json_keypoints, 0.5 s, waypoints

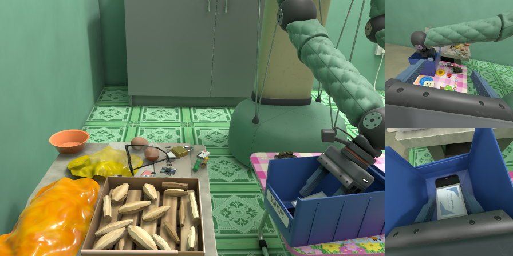R 823 -236 44, 9 -56 -83, -99 -15 0, 64. L 616 75 228, 19 -96 -18, -98 -17 -13, 110. Camera 1405 -564 503, -90 8 -43, 6 100 4
{"right": {"points": [813.0, -169.4, 143.1, 864.7, -229.9, 44.0, 782.1, -242.8, 44.0]}, "left": {"points": [593.1, 190.5, 250.1, 552.6, 63.7, 220.0, 679.6, 85.8, 236.5]}}

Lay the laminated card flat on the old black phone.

{"right": {"points": [812.8, -169.7, 117.7, 863.4, -230.0, 18.6, 783.7, -242.6, 18.3]}, "left": {"points": [593.0, 190.5, 250.2, 552.5, 63.8, 219.9, 679.5, 85.9, 236.6]}}
